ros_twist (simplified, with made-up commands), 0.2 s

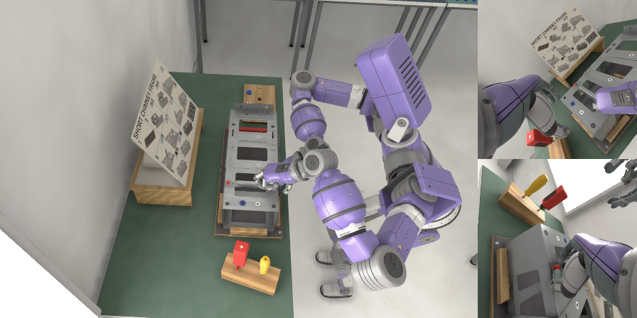R 466 44 153, 37 -21 -91, 70 71 12, 3, tips 17 33 107, 18 58 109, 7 44 68, -10 41 60. L 479 163 316, 2 0 -100, -96 29 -2, 60, tips 15 -9 124, 24 -84 125, 6 -84 125, -10 -40 66. Base. Camera 580 769 1211, 1 -62 -78, -100 -5 3

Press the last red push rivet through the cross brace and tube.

right_twist: {linear: {x: 0.000, y: 0.000, z: 0.000}, angular: {x: 0.00, y: 0.00, z: 0.00}}
right_gripper: {position: 0.006}
right_thumb: {thumb_x: 0.001, thumb_y: -0.011, thumb_z: 0.001}
right_index: {index_x: -0.004, index_y: 0.015, index_z: -0.001}
right_middle: {middle_x: 0.000, middle_y: 0.000, middle_z: 0.000}
right_ring: {ring_x: 0.000, ring_y: 0.000, ring_z: 0.000}
left_twist: {linear: {x: 0.000, y: 0.000, z: 0.000}, angular: {x: 0.00, y: 0.00, z: 0.00}}
left_gripper: {position: 0.060}
left_thumb: {thumb_x: 0.000, thumb_y: 0.000, thumb_z: 0.000}
left_index: {index_x: 0.000, index_y: 0.000, index_z: 0.000}
left_middle: {middle_x: 0.000, middle_y: 0.000, middle_z: 0.000}
left_ring: {ring_x: 0.000, ring_y: 0.000, ring_z: 0.000}
cmd_vel: {linear: {x: 0.000, y: 0.000}, angular: {z: 0.00}}
